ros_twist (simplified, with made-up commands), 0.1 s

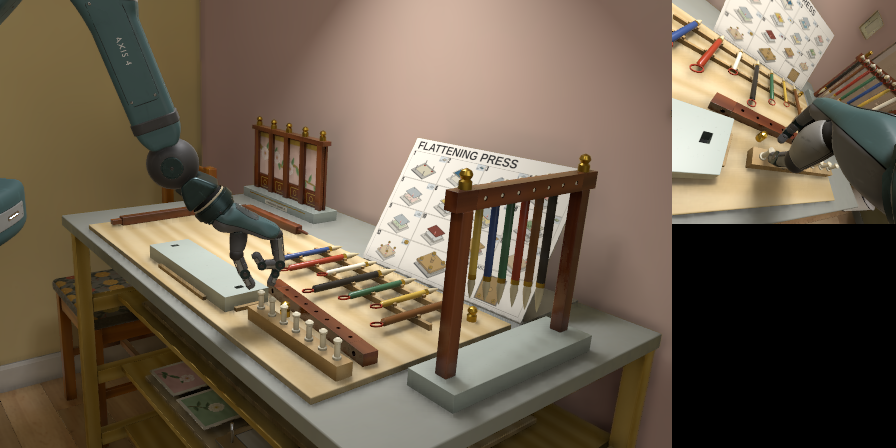R 542 122 86, 10 2 -99, 97 21 10, 9, tips 15 30 125, 15 64 126, 7 43 74. Base. Camera 654 -841 462, 1 96 -28, 100 1 5

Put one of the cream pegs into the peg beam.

twist: {linear: {x: -0.001, y: 0.000, z: -0.057}, angular: {x: 0.00, y: 0.00, z: 0.00}}
gripper: {position: 0.009}
thumb: {thumb_x: 0.000, thumb_y: 0.000, thumb_z: 0.000}
index: {index_x: 0.000, index_y: 0.000, index_z: 0.000}
middle: {middle_x: 0.000, middle_y: 0.000, middle_z: 0.000}
cmd_vel: {linear: {x: 0.000, y: 0.000}, angular: {z: 0.00}}
